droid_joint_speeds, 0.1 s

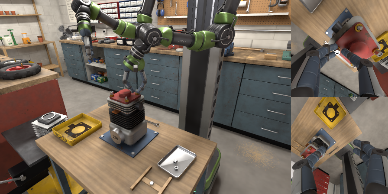R joints 22 15 107 40 -106 121, 535 -335 385, 0 0 -100, -59 -81 0, 70, tips 0 -45 145, 12 43 147, -12 43 146. L joints -31 11 90 13 -63 159, 517 -63 256, 1 1 -100, 65 -76 0, 11, tips 0 13 145, 12 -13 147, -12 -16 147. Torso joints 830. Base. Camera 1027 395 549, -70 -56 -44, -61 79 -4

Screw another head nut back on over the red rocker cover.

[0.00, 0.00, 0.01, 0.00, 0.00, 0.00, 0.44, 0.000, 0.000, 0.000, 0.000, 0.000, 0.000, 0.000, 0.000, 0.000, 0.02, -0.01, 0.01, 0.05, 0.01, -0.07, 0.98, 0.000, -0.021, 0.001, 0.000, 0.016, 0.000, 0.000, -0.020, -0.005, 0.000, 0.000, 0.000, 0.00]
